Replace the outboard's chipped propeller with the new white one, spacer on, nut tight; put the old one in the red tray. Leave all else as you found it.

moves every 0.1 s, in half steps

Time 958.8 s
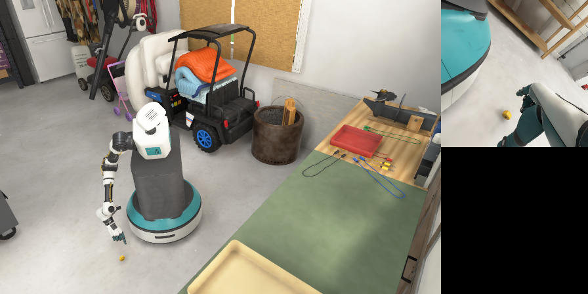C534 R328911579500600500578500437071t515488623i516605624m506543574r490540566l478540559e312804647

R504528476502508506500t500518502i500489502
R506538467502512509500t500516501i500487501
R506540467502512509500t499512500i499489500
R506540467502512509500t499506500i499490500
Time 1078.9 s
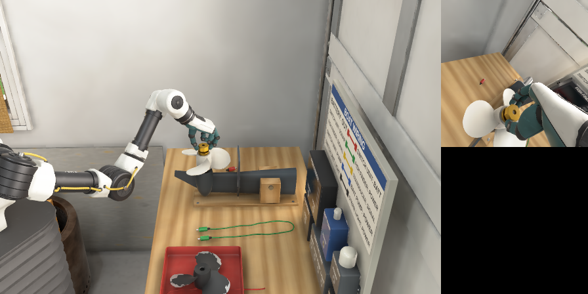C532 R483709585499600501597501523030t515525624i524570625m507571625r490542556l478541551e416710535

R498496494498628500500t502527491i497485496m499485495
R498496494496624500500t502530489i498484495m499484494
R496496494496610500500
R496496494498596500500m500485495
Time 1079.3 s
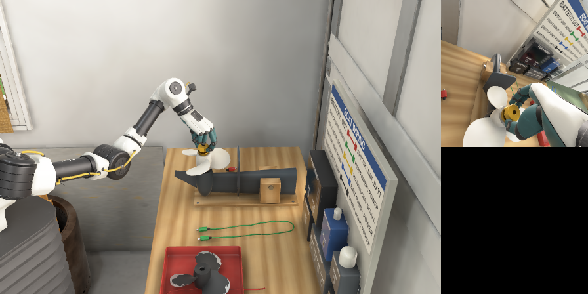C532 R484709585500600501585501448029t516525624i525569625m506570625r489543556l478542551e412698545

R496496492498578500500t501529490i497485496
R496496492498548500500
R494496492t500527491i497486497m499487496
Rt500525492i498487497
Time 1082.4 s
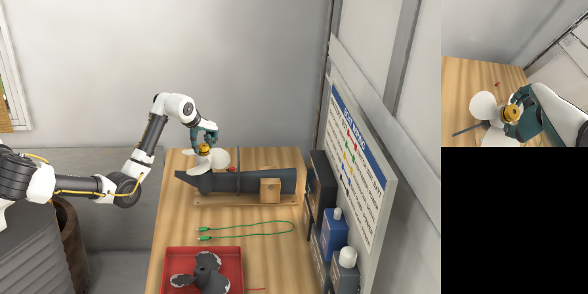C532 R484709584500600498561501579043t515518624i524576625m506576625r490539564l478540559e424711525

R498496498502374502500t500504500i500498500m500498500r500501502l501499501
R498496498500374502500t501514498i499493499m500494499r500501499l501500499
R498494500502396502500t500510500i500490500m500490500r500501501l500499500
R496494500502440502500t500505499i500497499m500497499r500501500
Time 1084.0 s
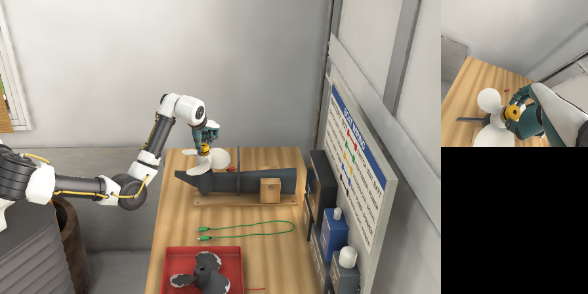C532 R483709584499600500549500587029t516526624i524569625m505571625r490541557l479541552e426710523

R498496498500608498500i497480494m500480492
R498494496498608500500t503538483r499501499
R498494496498608500500r500501499
R500496496498610500500t503537484i497481494m500480492
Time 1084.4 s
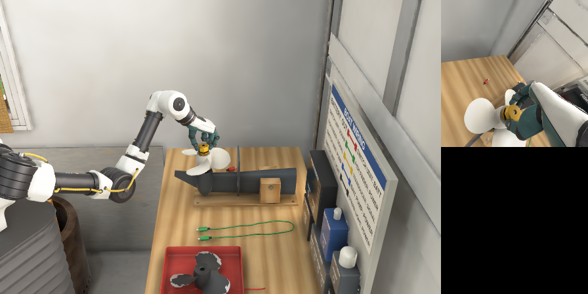C532 R483709585499600500594501533029t515526624i525570625m505571625r490542556l478542551e416710534

R498496494498608498500
R498494494498608500500
R498494492498606500500t505536485m500481493
R498494492498604500500
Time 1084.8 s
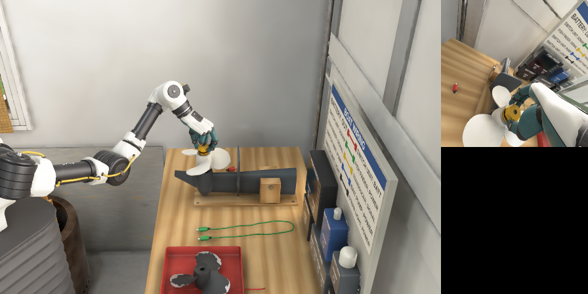C532 R484709585499600501593501464028t511527623i525568625m506572625r490543556l478542551e412701544

R496494490498574500500t509535485m499480492
R494494488498538500500t511535486i496484495
Rt514535486
R494494496500498500500
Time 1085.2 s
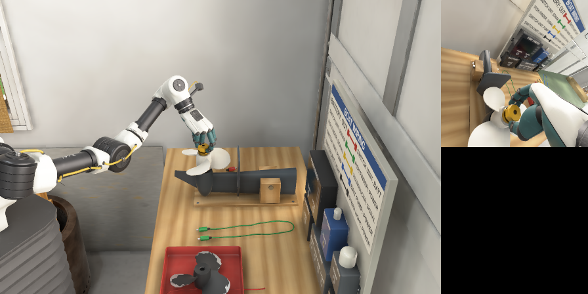C532 R484709585501600500578500437028t507527623i526567625m507572625r490543556l478542551e412693548

Rt516535486
hold
Rt517535485
hold
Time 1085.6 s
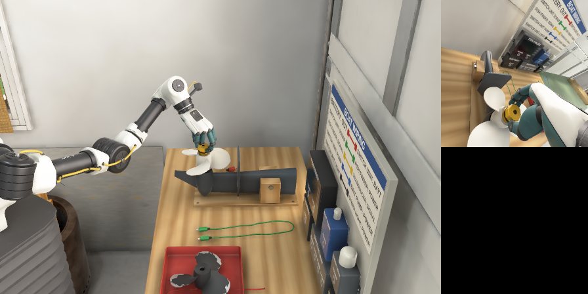C532 R484709585501600501579500439028t509527623i526568625m507572625r490543556l478542551e412693547

R496496500500500500500
Rt518535485i495483494
hold
R496496498t519535485
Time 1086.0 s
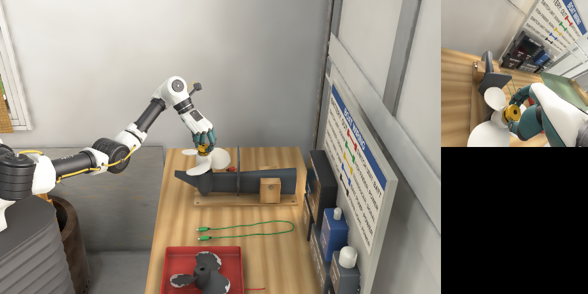C532 R484709586501600501580499440028t509527623i525568625m507572625r490543556l478542551e412693547

R496496500500500500500
Rt521536484
hold
hold
R496496498500500502500t516533487i497484495m499482493
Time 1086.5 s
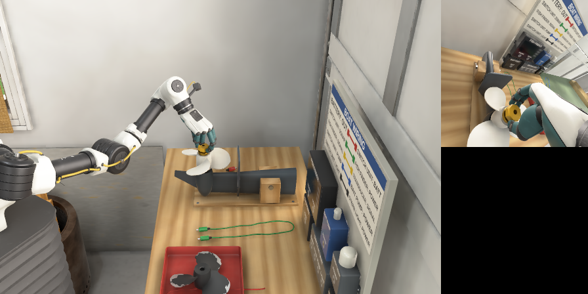C532 R484709586502600501581499441029t510526623i525568625m506572625r490543556l478542551e412694547

R496494496500498502500t509515496i498493498m499492497
R496494496500498502500t500499500i500501500m500501500
Rt500497500i500503500m500502500
Rt500496500i500504500m500504500
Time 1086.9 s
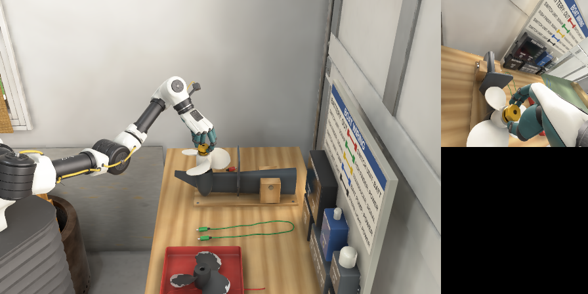C532 R484709585501600501582500443033t510524624i526571625m506574625r490543556l478542551e412694547

R496492498t501495500r500500501l500500501
R496476498t502490500i499508500m500508500r500498502
R496454498500500498500t503492500m500506500r500498506l500499503
R492434494496494494500t503488501i499511500m500509500r500500504l501498505
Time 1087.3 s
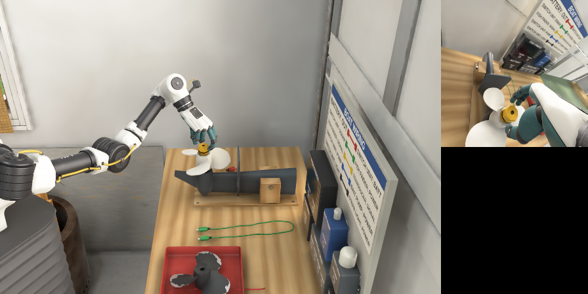C532 R484705585501600501582500442049t512516624i525578625m506581625r490541559l478541552e412692548

R486426486494484486500t503494501i499505500m500502500r500500503l500499503
R476420472488468474500t502491500i499509500m500507500r500500502
R468418460482458464500t501496500i499504500m500503500r500500502l500500502
R466428460480458462500t501493500i500507500m500507500r500500502
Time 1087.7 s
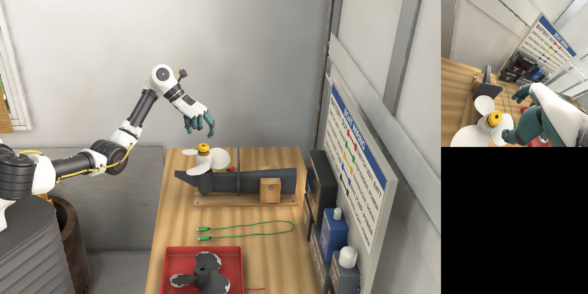C532 R482693582512599496588487454065t514507624i524587625m506587626r490541562l478540556e409697548

R472444466484466468500m500504500r500500502
R484468478490480482500r500500502l500500502
R492486490r500500502
R496496498498500498500l501500501
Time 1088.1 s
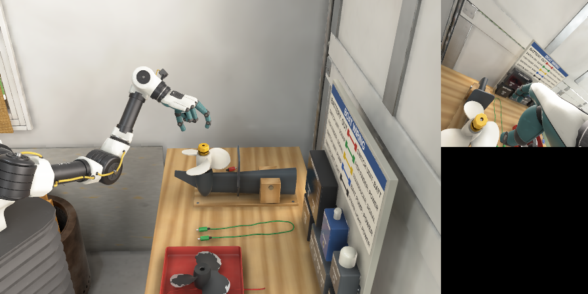C532 R478683576531595492591468474075t515502624i524592625m506592625r490541565l478540559e405704547

Rr500499501l501499501
hold
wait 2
R498496500
hold
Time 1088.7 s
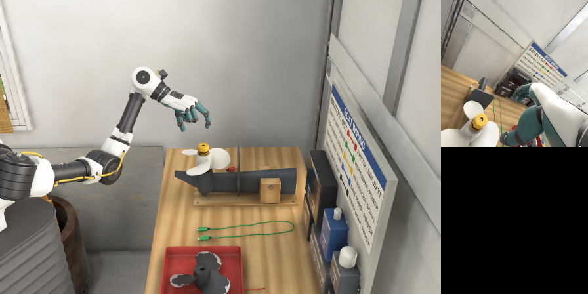C532 R478683576531595491591468474075t515501624i524592625m506592625r490540566l479539560e405704547

hold
hold
hold
hold
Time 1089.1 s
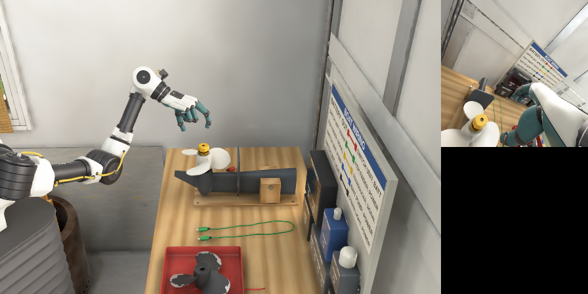C532 R478683576531595491591468474075t515501624i524592625m506592625r490540566l479539560e405704547

hold
hold
hold
hold
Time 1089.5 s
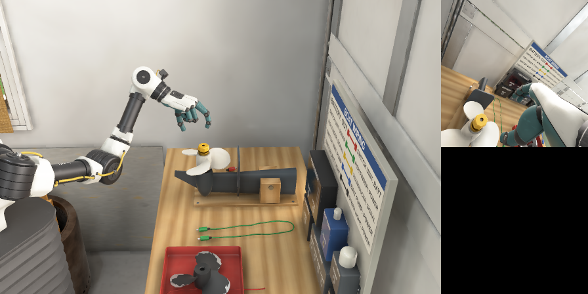C532 R478683576531595491591468474075t515501624i524592625m506592625r490540566l479539560e405704547

done
